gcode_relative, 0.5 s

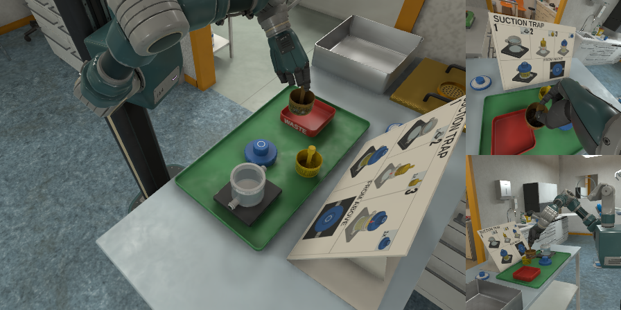R 501 77 179, 29 21 -93, 58 -81 0, 5, tips 15 33 124, 15 61 126, 7 45 63, -11 43 56, -22 42 51. Camera 630 -552 662, -30 56 -77, 90 44 -4

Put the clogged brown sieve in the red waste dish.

G91 G1 X8.8 Y54.9 Z-36.6 A-0.2 B-0.1 C7.0 S0.0
